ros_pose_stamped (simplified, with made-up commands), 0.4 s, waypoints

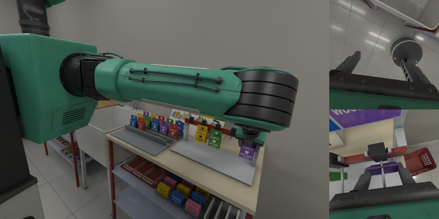R 486 -742 128, 56 -14 -82, -26 -97 -1, 62. L 401 501 376, 0 0 -100, 0 -100 0, 110. Base. Camera -276 -592 481, 89 35 -28, 38 -92 6
right_pose: {position: {x: 0.4855, y: -0.7419, z: 0.1280}, orientation: {x: 0.945, y: -0.124, z: 0.302, w: 0.034}}
right_gripper: {position: 0.0615}
left_pose: {position: {x: 0.4012, y: 0.5007, z: 0.3755}, orientation: {x: 1.000, y: 0.000, z: -0.001, w: 0.001}}
left_gripper: {position: 0.1100}
base: {forward: 0.0000, left: 0.0000, turn_left: 0.000}

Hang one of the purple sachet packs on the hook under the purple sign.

right_pose: {position: {x: 0.4887, y: -0.7424, z: 0.1259}, orientation: {x: 0.944, y: -0.124, z: 0.303, w: 0.035}}
right_gripper: {position: 0.0603}
left_pose: {position: {x: 0.4007, y: 0.5009, z: 0.3756}, orientation: {x: 1.000, y: 0.000, z: -0.001, w: 0.002}}
